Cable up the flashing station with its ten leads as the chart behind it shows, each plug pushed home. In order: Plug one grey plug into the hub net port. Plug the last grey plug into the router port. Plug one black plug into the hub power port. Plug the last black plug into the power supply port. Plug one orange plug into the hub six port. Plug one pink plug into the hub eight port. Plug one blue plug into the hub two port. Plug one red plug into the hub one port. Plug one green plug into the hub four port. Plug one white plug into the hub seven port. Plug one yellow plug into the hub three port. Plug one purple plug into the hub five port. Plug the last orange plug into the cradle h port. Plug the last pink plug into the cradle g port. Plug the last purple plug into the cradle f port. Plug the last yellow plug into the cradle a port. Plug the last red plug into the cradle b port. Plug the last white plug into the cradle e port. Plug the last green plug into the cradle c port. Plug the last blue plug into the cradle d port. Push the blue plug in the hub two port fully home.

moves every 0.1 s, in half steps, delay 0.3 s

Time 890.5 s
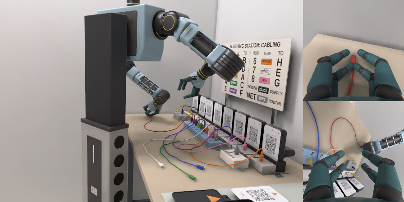C510 R545548588448571547448429548039t519472631i519527631m481527631r481473631e569507486 L498594660465560572590500544016t519516631i519484631m481494628r481507629e458518642

hold
hold
hold
hold
Lt500511500i500489500m500476503r500523502
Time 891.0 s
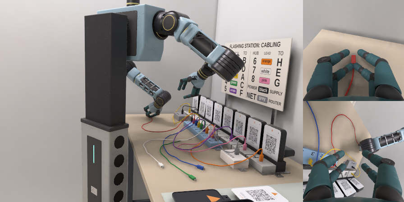C510 R545548588448571547448429548039t519472631i519527631m481527631r481473631e569507486 L499594654465560572590500544016t519516631i519484631m481494628r481507629e459519639

Lm500471503r500528502
Lm500474504r500526503
Lm500490501r500510501
Lm500501500r500500501
Lr500497500
hold
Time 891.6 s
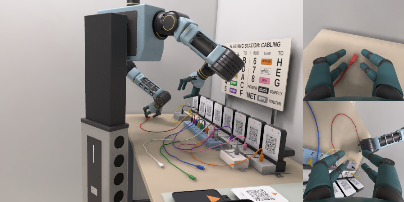C510 R545548588448571547448429548039t519472631i519527631m481527631r481473631e569507486 L499594654465560572590500544036t519526631i519474631m481472631r481528631e459519639

hold
L497496500
L497494500
L497488500
L497484500499500499500
L496480502493500496500
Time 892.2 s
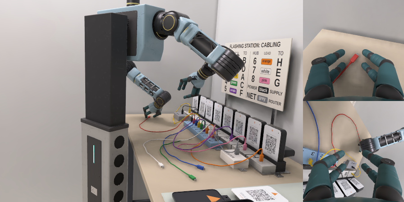C510 R545548588448571547448429548039t519472631i519527631m481527631r481473631e569507486 L499594654465560572590500544038t519527631i519473631m481472631r481528631e459519639

L496478504484500493500
L493478510476500488500
L492478514467500483500
L488480516463500481500
L488480516458500480500
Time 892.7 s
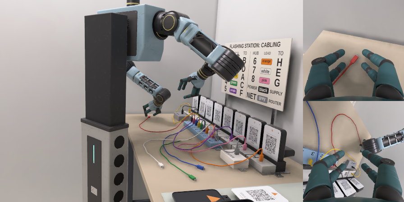C510 R545548588448571547448429548039t519472631i519527631m481527631r481473631e569507486 L499591654466563570590500544038t519527631i519473631m481472631r481528631e457518642

L489480517458500480500
L489480517457498479500
L489480517457498479500
L489482517457500479500
L489482517460500479500
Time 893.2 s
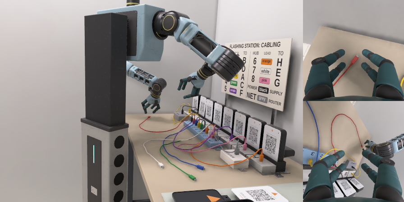C510 R544548588448571547448429548039t519472631i519527631m481527631r481473631e569507486 L497588657475582551590500543038t519527631i519473631m481472631r481528631e445512652

L491486516461500480500
L492492512468500484500
L496502504478500488500
L497506500
L499508499494500497500
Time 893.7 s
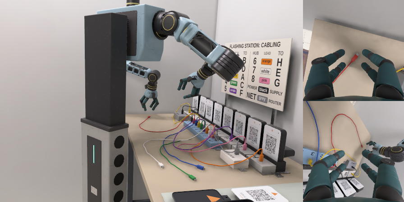C510 R544548588448571547448429548039t519472631i519527631m481527631r481473631e569507486 L496585660488596525590500544038t519527631i519473631m481472631r481528631e432506657

hold
hold
hold
hold
R499500499 L499500499
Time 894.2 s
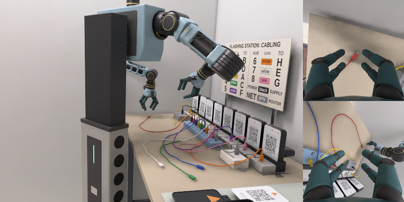C510 R544548588448571547448429548039t519472631i519527631m481527631r481473631e569507486 L496585660492599515590500543038t519527631i519473631m481472631r481528631e428504657

Re497496500 Le504494498
Re494490500 L499502499e506490497
R497502497e493482502 Le508482494
Re490476502 Le510478493
Re489472503 Le512474490
R499500499e487470505 Le514470488
Re486466506 Le514468488
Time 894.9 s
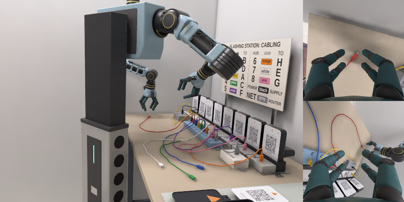C510 R544548588447571547448429548039t519472631i519527631m481527631r481473631e568506486 L496586660492599515590500544038t519527631i519473631m481472631r481528631e429503657

Re486466506 Le515466487
Re486466506 Le515468487
Re487470505 L499498499e514470488
R497498497e490474505 Le512474490
R497496497e492480503 L499496499e510480493
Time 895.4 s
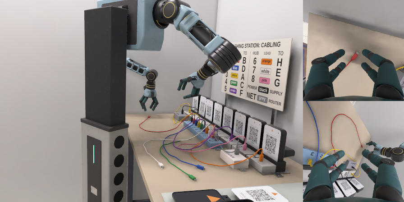C510 R544548588447571547448429548039t519472631i519527631m481527631r481473631e566500486 L496586660492599515590501544038t519527631i519473631m481472631r481528631e432497655

Re494484503 Le505486494
hold
hold
hold
Lt500499500m500501500r500499500
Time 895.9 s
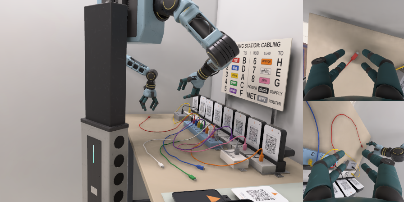C510 R544548588447571547448429548039t519472631i519527631m481527631r481473631e563495487 L496586660492599515590500543038t519527631i519473631m481472631r481528631e434492653

L500500500503506500500t500490500i500510500m500511500r500489500
L501502501506512500500t500492498i500511498m500511497r500489497
L503504503510524501500t500496500i500503500m500504500r500496500
L503504506513534501500t500496500i500504500m500504500r500496500
L504506507514542502500t500495499i500507498m500508498r500493498
L504508507517546502500t500484494i500525490m500525490r500475490
